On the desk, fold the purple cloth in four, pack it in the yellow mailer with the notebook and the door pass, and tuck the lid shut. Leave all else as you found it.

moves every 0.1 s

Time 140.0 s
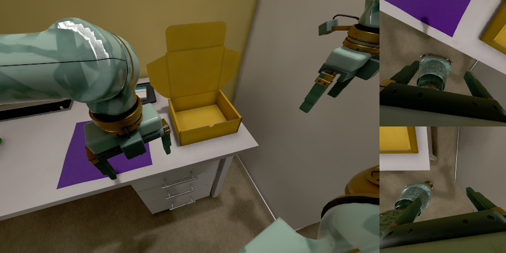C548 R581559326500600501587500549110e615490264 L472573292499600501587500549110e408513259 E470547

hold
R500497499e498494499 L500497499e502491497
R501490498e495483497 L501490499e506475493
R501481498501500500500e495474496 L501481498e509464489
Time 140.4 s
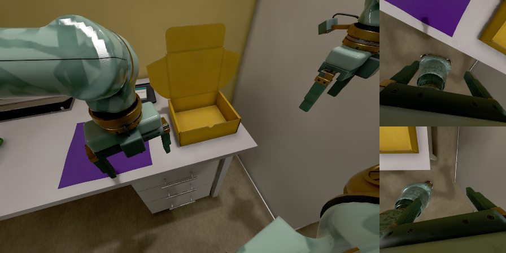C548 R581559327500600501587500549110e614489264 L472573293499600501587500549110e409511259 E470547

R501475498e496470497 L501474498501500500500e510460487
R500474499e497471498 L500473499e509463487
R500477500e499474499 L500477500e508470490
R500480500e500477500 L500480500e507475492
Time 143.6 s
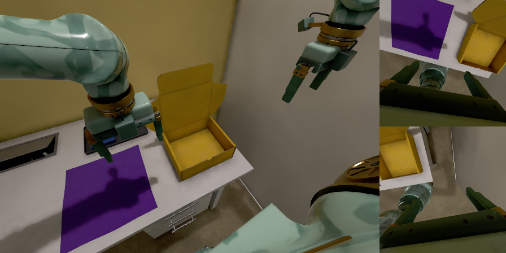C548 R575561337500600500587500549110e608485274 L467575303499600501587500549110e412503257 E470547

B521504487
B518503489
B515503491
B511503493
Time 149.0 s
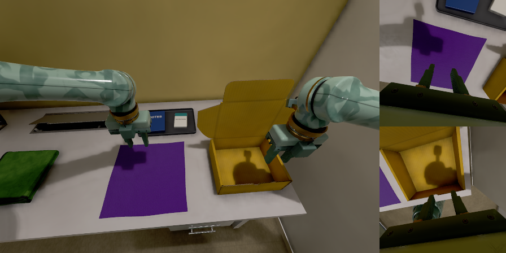C548 R561597306498600499600502507040e626546272 L457602324500600500600500507040e398525289 E495548

R441508490500500503500 L484514508
R441507485500500503500 L490511506
R442505482500500503500 L494509506
R442504481500500503500 L495509506
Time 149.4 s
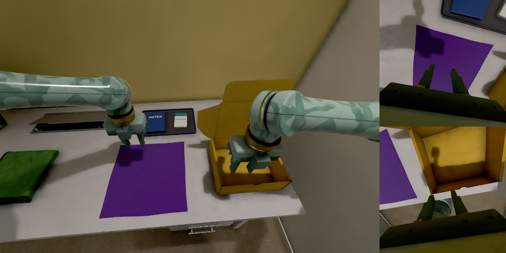C548 R535600300495600499600505507040e610551291 L452608328500600500600500507040e397529288 E495548

R442504481500500503500 L495508505
R441505480500500503500e444511530 L495508505
R441505481500500503500e442512524 L495508505
R442507482499500503500e441511518 L496507504
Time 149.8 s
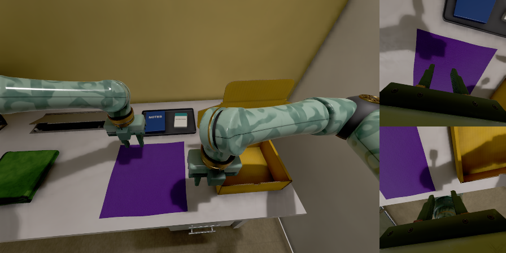C548 R507603291492600500599508507040e585554305 L449612331500600500600500507040e397532289 E495548

R443509483499500503500e442512512 L497504502
R444512484500500503500e444515506 L499502501
R445513486500500503500e447516500
R446513487500500503500e449516495 L500500500
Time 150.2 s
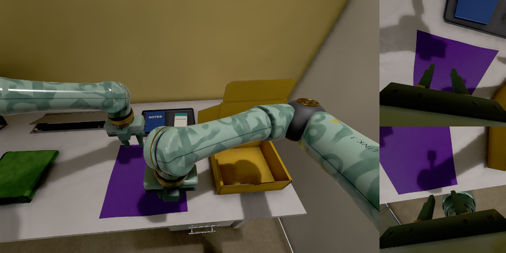C548 R482609285489599499599511507040e560559308 L449613331500600500600500507040e397533289 E495548

R447514488499500503500e452516492
R457511490e462513491
R468508493500500502500e473511491
R482504496e486507494
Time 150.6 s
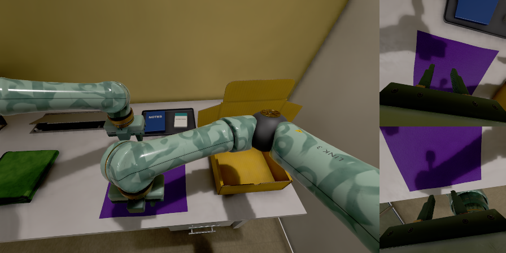C548 R467613281488599499599512507040e542564305 L449613331500600500600500507040e397533289 E495548

R493502498e497504497
Re502502500
hold
hold
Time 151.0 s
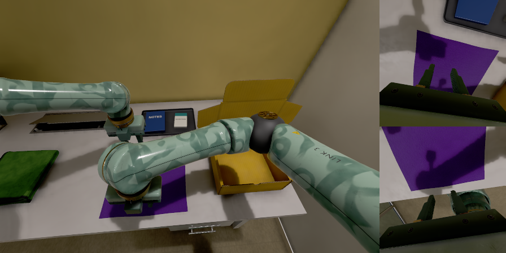C548 R465613281487599499599514507040e541564304 L449613331500600500600500507040e397533289 E495548

hold
hold
hold
R499507500500501499500 L504506505
R497515500500501497500 L508514512
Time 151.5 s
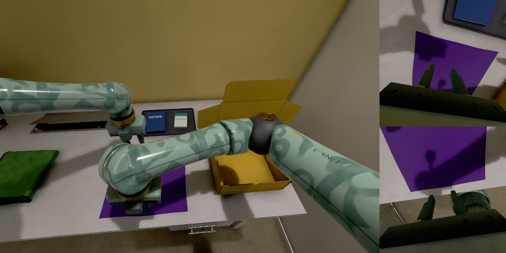C548 R464616281488599499599512507040e541565304 L450615333500600500600500507040e397533290 E495548

R494523501500501495500 L513522519500501500500
R493528502500502493500 L515526524500502500500
R493529502501502494500 L515527523
R494528501501501495500 L513526519501501499500
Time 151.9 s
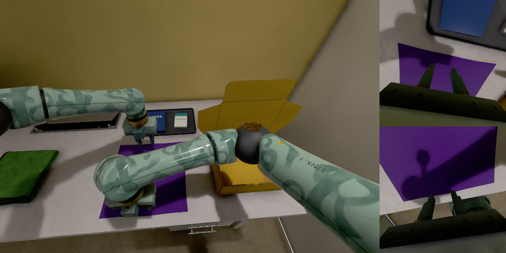C548 R461628282497600500600503504040e534569300 L456626343500600499600500505040e408542295 E495548

R496523500500501497500 L509522513
R498518500500500498500 L505518507501501500500
R500512500e499510494 L503513503
R500508499 L501508500
